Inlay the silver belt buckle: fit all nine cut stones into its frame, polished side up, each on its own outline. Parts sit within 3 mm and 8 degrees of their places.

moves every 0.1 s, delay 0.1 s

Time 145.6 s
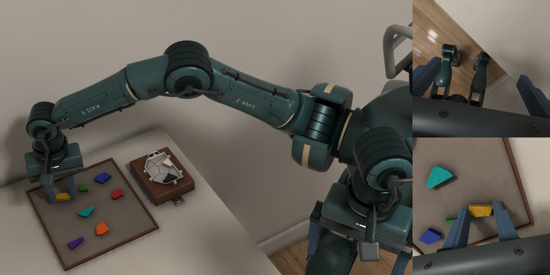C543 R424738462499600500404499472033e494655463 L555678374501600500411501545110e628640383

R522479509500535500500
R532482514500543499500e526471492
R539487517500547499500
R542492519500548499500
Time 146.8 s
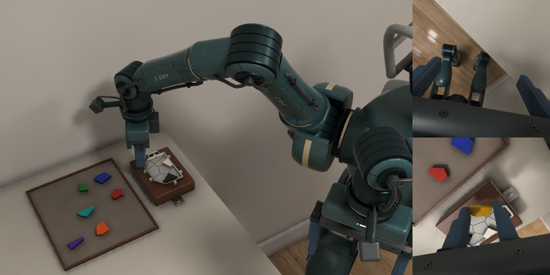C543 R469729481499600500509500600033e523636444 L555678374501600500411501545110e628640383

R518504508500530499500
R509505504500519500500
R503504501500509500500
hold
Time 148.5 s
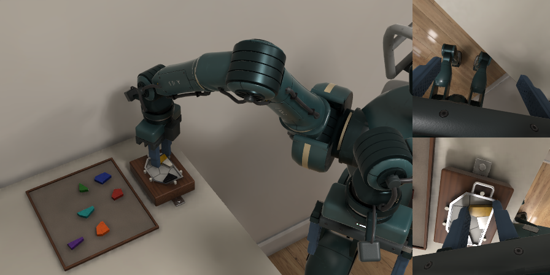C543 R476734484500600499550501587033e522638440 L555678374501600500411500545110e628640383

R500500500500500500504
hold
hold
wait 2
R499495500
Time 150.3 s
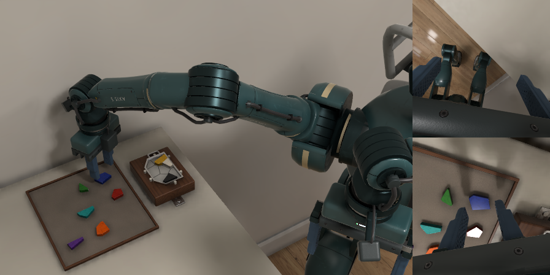C543 R443736477500600500549500587040e504652442 L555678374501600500411500545110e628640383

hold
hold
R500500500
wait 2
R500505500500501500495
R500509500
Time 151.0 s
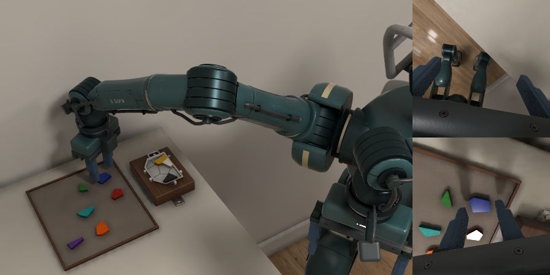C543 R443736477500600500548500588040e503653443 L555678374501600500411500545110e628640383

R500511500
R500509500
R500505500
R500502499
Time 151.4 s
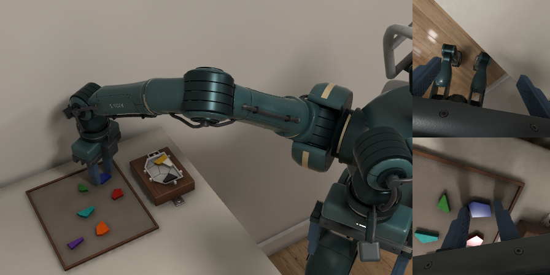C543 R443741477500600500549500587035e502654442 L555678374501600500411501545110e628640383

hold
R500501500500500501489
hold
R500500500
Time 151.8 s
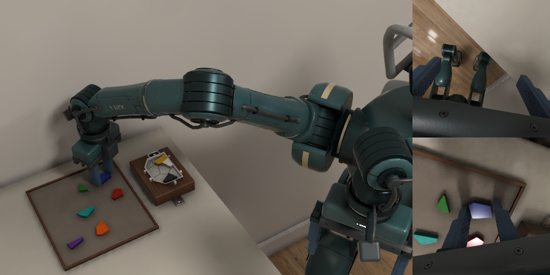C543 R443741477500600500549500587029e502654442 L555678374501600500411500545110e628640383

hold
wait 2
R500497500500502500500
R500493500500505500500
R501487500500513500500
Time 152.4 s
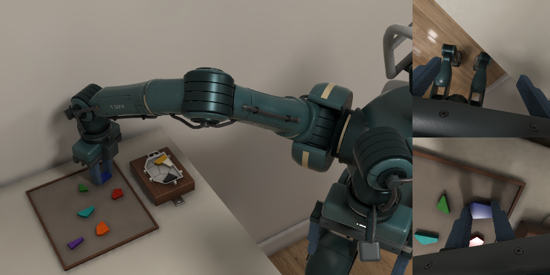C543 R443740477500600500552500586028e503654442 L555678374501600500411501545110e628640383

R503483500500522500500
R511480500500532500500
R519480500499540500500
R526484499500543499500
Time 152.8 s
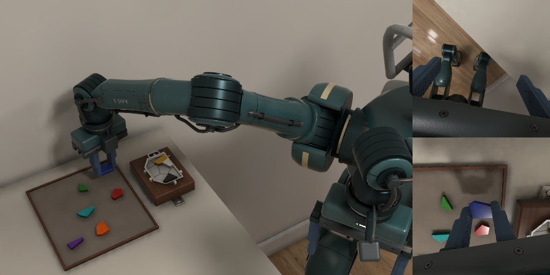C543 R447732477499600500583501556028e507653436 L555678374501600500411501545110e628640383

R530490499500544499500e518500479
R532495499500544499500e518501479
R533498499500545500500
R533500499500545500500
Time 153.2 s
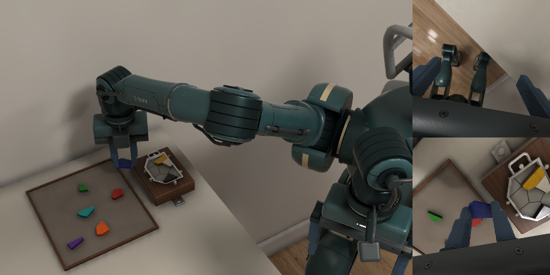C543 R461729476500600500600500494028e514654427 L555678374501600500411501545110e628640383

R532501499500544499500
R527502500500542499500
R521503500500537499500e508509487
R512504499500528500500
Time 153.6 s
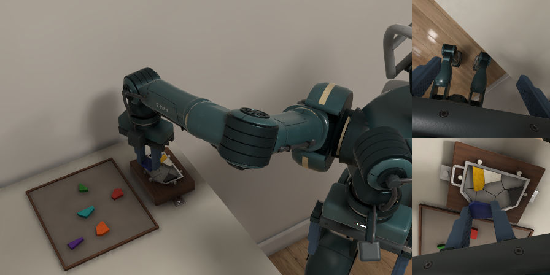C543 R472730476500600500579500438028e519659419 L555678374501600500411501545110e628640383

R505504499500518500500
R501503500500509500500
hold
hold
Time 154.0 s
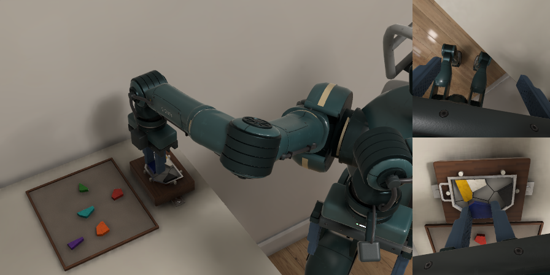C543 R473731476500600500567500426028e519661418 L555678374501600500411501545110e628640383

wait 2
R500502500500501500500
R500505500500502500500
R500506500
R500506500
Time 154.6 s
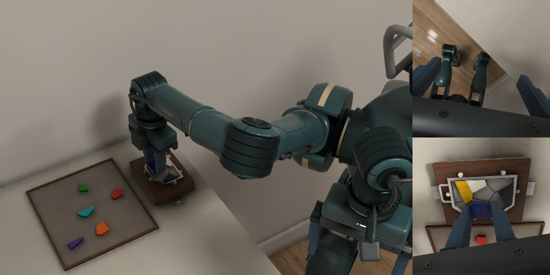C543 R473732476500600500566500425028e519661418 L555678374501600500411500545110e628640383

R500504500
R500503500
R499501501
R498500502
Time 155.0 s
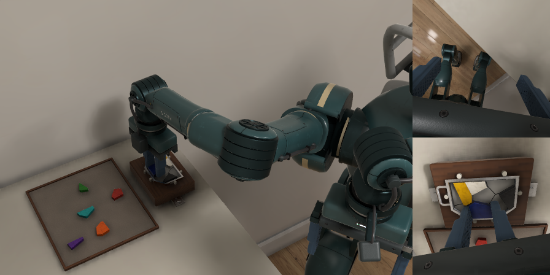C543 R473734476500600500566500425028e518662418 L555678374501600500411500545110e628640383

hold
R499500500500500500510
R500500500500500500504
hold
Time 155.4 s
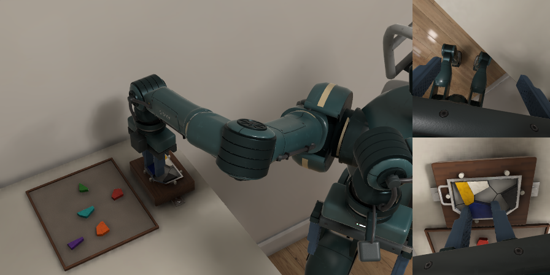C543 R473734476500600500566500425037e518662418 L555678374501600500411500545110e628640383

hold
hold
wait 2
R499496499500499500500
R497491497500496500500
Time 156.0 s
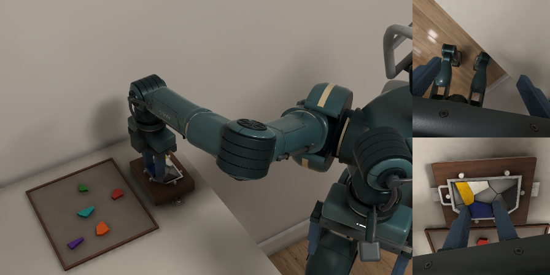C543 R473733476500600500566500425032e518662418 L555678374501600500411501545110e628640383

R490489489500489500500
R483490480500481500511
R475492470500472500500
R469495463500466500500e503496501
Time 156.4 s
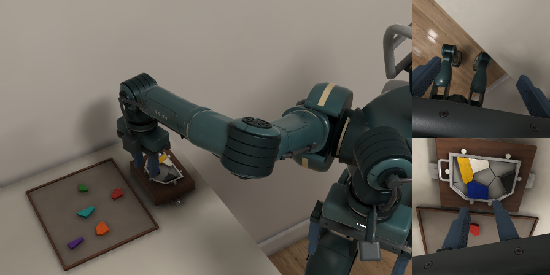C543 R466729468500600500583500445043e520660418 L555678374501600500411500545110e628640383

R465497459499462500500
R464498458499462500500
R464500458500462500500
R465501458500462501500
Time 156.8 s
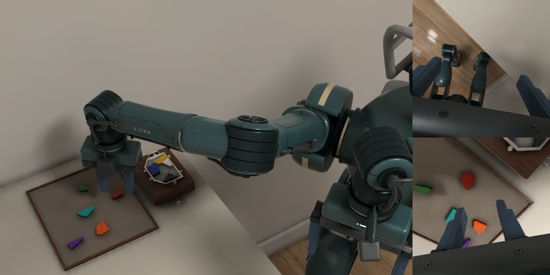C543 R451728451501600500600499497043e518661419 L555678374501600500411500545110e628640383

R465503458500462501500
R467507461499463500500
R473513469499464500500
R481518479499467501500e486508507
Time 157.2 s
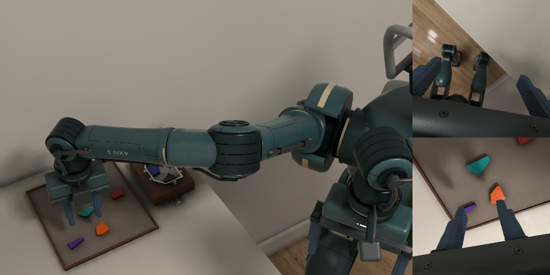C543 R438731435501600500587499549043e511665421 L555678374501600500411500545110e628640383

R490517489500476501500
R496512495500485500500
R499507499500493500500
hold
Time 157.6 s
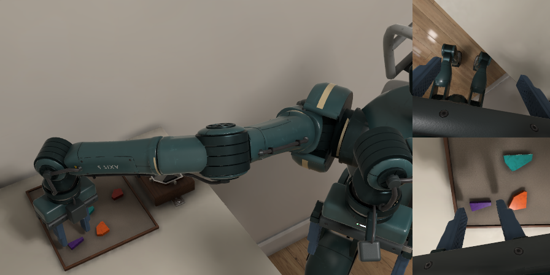C543 R435736432500600500571500570043e509667422 L555678374501600500411500545110e628640383

hold
hold
R499503500500501500496
R499507500
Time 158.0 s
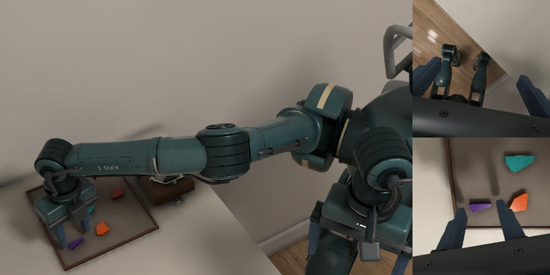C543 R435737432500600500572500570039e509668422 L555678374501600500411500545110e628640383

R499510500
R500509500
R500505500
R500502500
